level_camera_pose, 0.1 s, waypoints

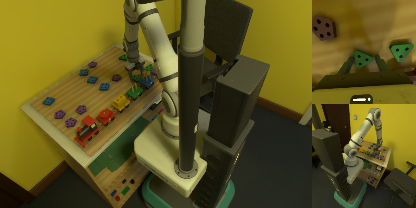R -184 834 979, 0 100 0, 76 0 65, 68. Base. Camera 1620, -6 74 67, 100 9 0
R454708495500600500576500565068 B500500500

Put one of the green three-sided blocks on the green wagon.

R454709495500600501576500565068
